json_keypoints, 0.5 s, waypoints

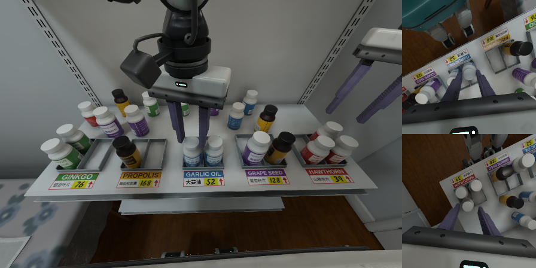R 398 -393 131, -9 7 -99, 59 81 0, 56. L 356 6 102, 0 0 -100, 34 94 0, 43. Base. Head -3 48. Camera 149 -5 350, 67 -4 -74, -6 -100 0
{"right": {"points": [409.3, -401.7, 250.0, 375.9, -423.8, 130.7, 420.5, -362.7, 130.9]}, "left": {"points": [356.1, 5.5, 221.9, 366.9, 35.6, 102.0, 345.5, -23.7, 101.8]}, "base": [0.0, 0.0, 0.000], "head": [-0.056, 0.838]}

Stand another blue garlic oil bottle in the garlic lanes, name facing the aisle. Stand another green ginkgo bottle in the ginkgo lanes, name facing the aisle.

{"right": {"points": [425.8, -320.2, 251.2, 404.0, -351.0, 131.2, 449.1, -290.3, 131.2]}, "left": {"points": [377.0, 18.1, 247.9, 397.3, 50.4, 127.9, 353.9, -12.0, 127.9]}, "base": [-0.2, 0.0, 0.000], "head": [-0.058, 0.837]}
